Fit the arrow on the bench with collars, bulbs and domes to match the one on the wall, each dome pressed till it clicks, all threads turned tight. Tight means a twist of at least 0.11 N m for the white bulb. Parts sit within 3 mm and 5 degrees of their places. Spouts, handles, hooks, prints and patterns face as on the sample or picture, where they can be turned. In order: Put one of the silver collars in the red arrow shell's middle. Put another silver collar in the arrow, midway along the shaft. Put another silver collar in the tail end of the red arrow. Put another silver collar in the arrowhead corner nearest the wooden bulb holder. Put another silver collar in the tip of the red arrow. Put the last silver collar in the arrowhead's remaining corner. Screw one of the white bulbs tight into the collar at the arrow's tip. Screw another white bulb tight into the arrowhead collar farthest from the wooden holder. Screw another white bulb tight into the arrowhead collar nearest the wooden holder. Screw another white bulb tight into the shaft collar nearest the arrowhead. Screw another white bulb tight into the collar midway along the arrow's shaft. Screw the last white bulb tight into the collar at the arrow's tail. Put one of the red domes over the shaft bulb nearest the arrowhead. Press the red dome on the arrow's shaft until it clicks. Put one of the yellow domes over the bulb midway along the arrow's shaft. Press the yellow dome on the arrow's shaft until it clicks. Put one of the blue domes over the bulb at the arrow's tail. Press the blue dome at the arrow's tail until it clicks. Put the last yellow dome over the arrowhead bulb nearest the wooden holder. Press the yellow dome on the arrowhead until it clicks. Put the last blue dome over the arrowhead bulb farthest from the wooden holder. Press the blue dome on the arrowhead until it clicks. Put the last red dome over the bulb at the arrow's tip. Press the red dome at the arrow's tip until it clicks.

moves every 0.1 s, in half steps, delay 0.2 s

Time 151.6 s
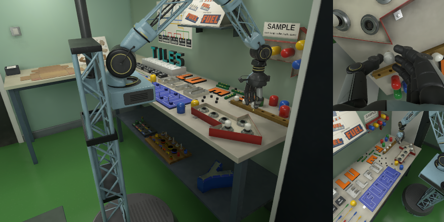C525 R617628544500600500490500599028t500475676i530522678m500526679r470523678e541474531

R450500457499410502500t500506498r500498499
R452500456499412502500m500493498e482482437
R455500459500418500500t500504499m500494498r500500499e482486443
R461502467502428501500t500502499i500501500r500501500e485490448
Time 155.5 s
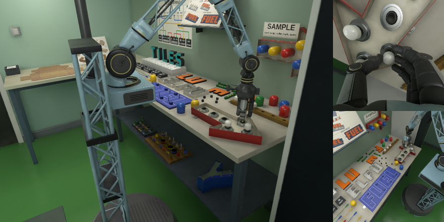C525 R598636528500600500551499586027t500475676i530520677m500525678r470521677e536469530

R502502501498614499500r500499500
R502502501500612500500
R500502500500610500500
R502502501498610499500t500507498i500501500m500494498r500501500
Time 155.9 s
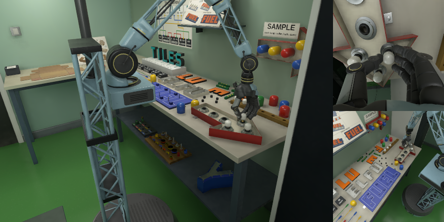C525 R598636528500600500598500522027t500475676i530520677m500525678r470521677e536472544

R502502501498610499500t500506498
R500502500500608500500t500505499m500495499r500502501
R501502498500606500500t500505498e496526561
R501502498500604500500t500506498
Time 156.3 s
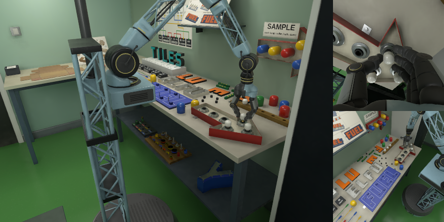C525 R598636528500600500584500445027t500475676i530520677m500525678r470521677e535475555

R502502501498602499500
R501502498498600499500r500499500
R501500498500598500500t500507498
R501500498501596498500e497532549
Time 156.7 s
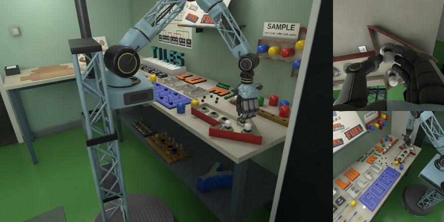C525 R598636528500600500514500401027t500474676i530520677m500525678r470522678e534482570

R501500498501594498500
R501500498498594499500
R501500498500594500500
R501500498500592500500t500506498
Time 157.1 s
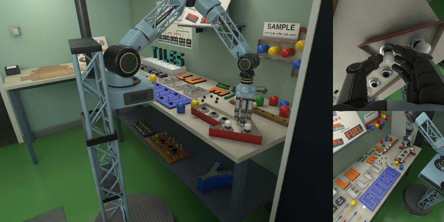C525 R599636528500600500447500415027t500474676i530520677m500525678r470522678e533488580

R499500498500590500500e495534540
R499500498500588500500
R499500498500580500500
R499500498500568500500
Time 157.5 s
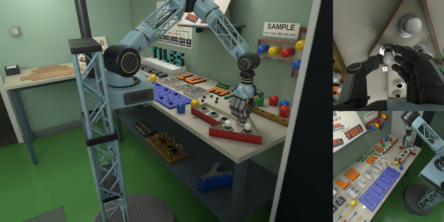C525 R599636528500600500409500460027t500474676i530520677m500525678r470522678e532493586

R498500499498550499500
R498500499498534499500e498518516
R499500498500518500500
hold
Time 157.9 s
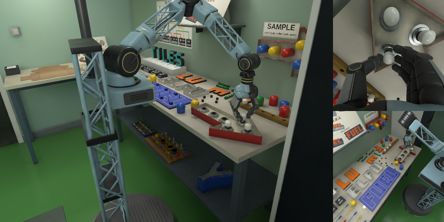C525 R599637528500600500400500509027t500474676i530520677m500525678r470522678e531498591

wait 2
Rt500503499m500497499
Rt500501500m500499500
Rt500499500i500501500m500501500r500501500
Rt500499500
Rt500499500i500502500m500501500r500502500
R500500500t500499500i500502500m500502500r500502500
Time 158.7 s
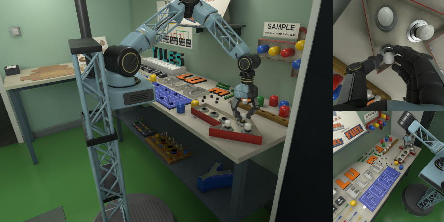C525 R599636528500600500401500517030t500473677i530521677m500526679r470522678e531499592

Rt500495499i500505500m500505500r500506500
Rt500492499i500508501m500506500r500508500
Rt500494499m500504499
Rt500497500i500505501m500501500
hold
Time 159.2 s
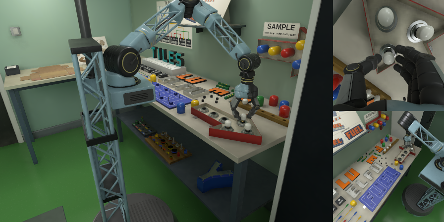C525 R599637528500600500401500517040t500468676i530527677m500531679r470528678e531499592

Ri500502500
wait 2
R500500500500492500500
R500500500500478500500
R500500500500456500500
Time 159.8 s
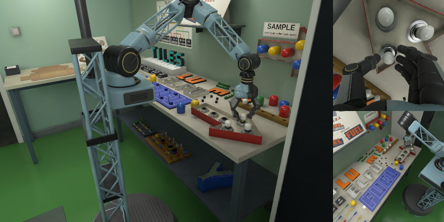C525 R599637528500600500401500514042t500466676i530531678m500531679r470531678e531499592

R500500500500430500500e502476478
R501500498500414500500
R498500499500410500500
R500498500502410501500e503470466
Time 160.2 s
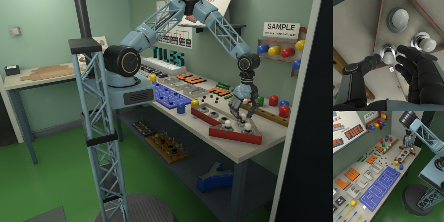C525 R599637528500600500403500477042t500466676i530531678m500531679r470531678e532496589

R500500500502410501500
R500500500500410500500
R500500500500410500500
R498500499500408500500
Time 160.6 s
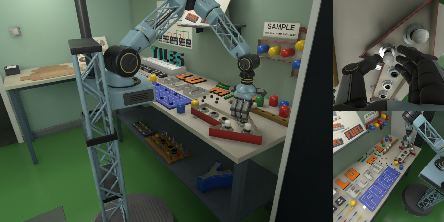C525 R599637528500600500438500422042t500466676i530531678m500531679r470531678e533490581

R500500500500406500500e505474458
R500500500500404500500
R500500500500402500500
R500500500500402500500
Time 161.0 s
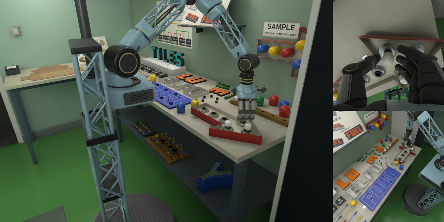C525 R599637528500600500501500400042t500466676i530531678m500531679r470531678e534483572

R500500500499402502500
R500500500499400502500
R500500500502398501500e506480450
R500500500502396501500
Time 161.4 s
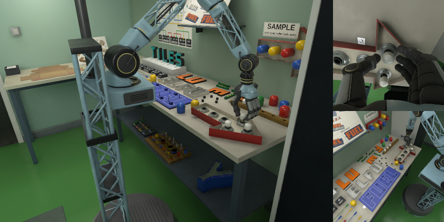C525 R599637528500600499567500426042t500466676i530531678m500531679r470531678e535478561

R500500500500394500500
R500500500500392500500
R498500499500392500500
R501500498500392500500
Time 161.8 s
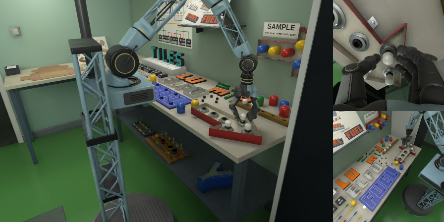C525 R599637528500600500600500505042t500466676i530531678m500531679r470531678e536473547

R500500500499392502500
R500502500499392502500
R500502500502394501500
R500500500502394501500e504496447
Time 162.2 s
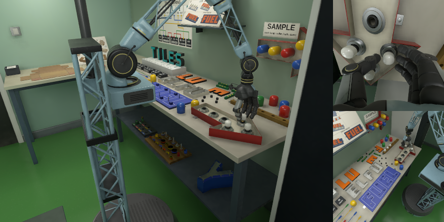C525 R599637528500600499573501568042t500466676i530531678m500531679r470531678e537471538

R500498500500392500500
R499500502500392500500
R500502500500392500500
R499500498500392500500
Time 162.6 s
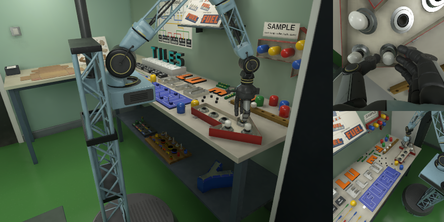C525 R599637528500600500493500600042t500466676i530531678m500531679r470531678e538470524

R500500500500392500500
R499500502502392501500
R500502500501392502500e505510445
R501502498500392500500
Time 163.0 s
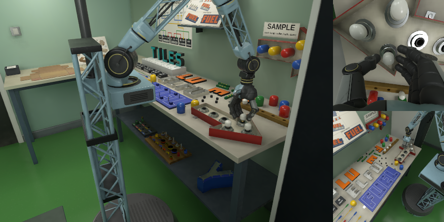C525 R599637528500600500423500564042t500466676i530531678m500531679r470531678e539471511

R499502502500392500500
R498500501500408500500
R501500498502436501500
R500500500502464501500e501508467
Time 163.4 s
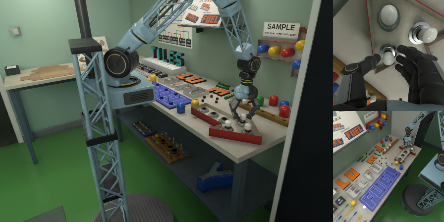C525 R598638528500600499400500501042t500466676i530531678m500531679r470531678e539473503

hold
hold
hold
Rt500504500i500497500m500495500r500497500
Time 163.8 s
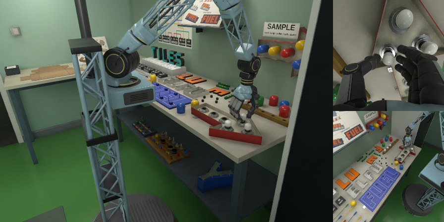C525 R599638528500600500403500478042t500466676i530531678m500531679r470531678e539474497

Rt500507500i500493500m500492500r500493500
Rt500510500i500490500m500489500r500490500
Rt500511500i500490500m500494499r500490500
Rt500505500i500495500m500499499r500495500
Rt500502499i500501500m500496499r500501500
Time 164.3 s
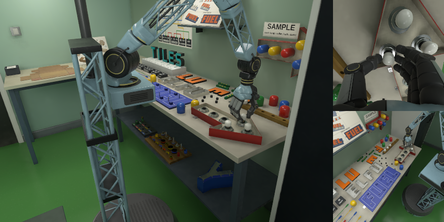C525 R598638528500600500402500478029t500473676i530524678m500525679r470524678e539474497

Rt500509497i500498499m500491498r500498499
Rt500518493i500493497m500486496r500493497
Rt500525489i500489496m500483494r500489496
hold
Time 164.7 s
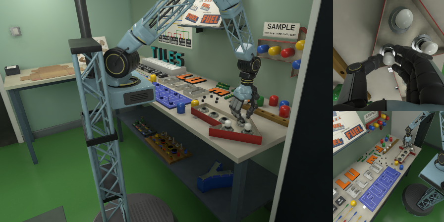C525 R599638528500600500402500478027t500474676i530521678m500525679r470520678e539474497

R498498499500508500500t500523490i500494498m500481494r500494498
R496498499500522500500t500522491
R496498499498550499500
R496498499498582499500
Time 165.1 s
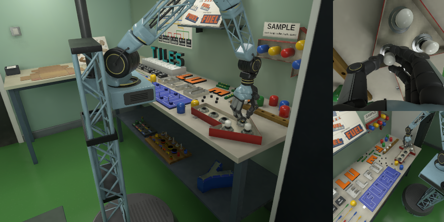C525 R599638528500600500402500482026t500477675i530510674m500526679r470510674e540475497

R496498501500604500500
R496498501501614498500
R496498501499614498500
R495498503498614499500
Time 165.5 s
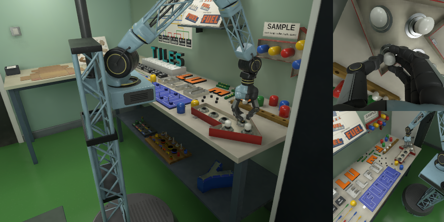C525 R599638528499600500409499542026t500477675i530510674m500526679r470509674e539473504

R495498503500614500500
R497498503500614500500
R497498503498614499500t500520492i500501501r500501501
R499496504498614499500e493498571
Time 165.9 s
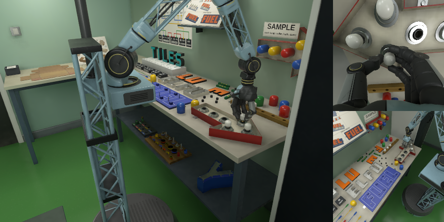C525 R599638527500600501470499595026t500477675i530510674m500526679r470509674e539471516

R498496506498612499500
R501496504498612499500t500519492m500481494
R501496504500614500500
R503496505500614500500t500518493i500501500r500501500
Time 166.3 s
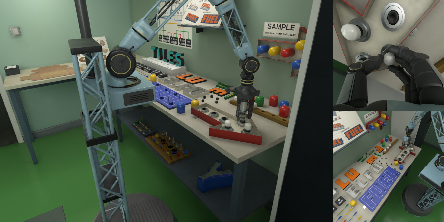C525 R598638527500600500549500587026t500477676i530511675m500526679r470510675e538471528

R503496503498614499500t500517493
R503496503498614499500e494512573
R503496503498612499500m500482494
R504496501500610500500t500518493
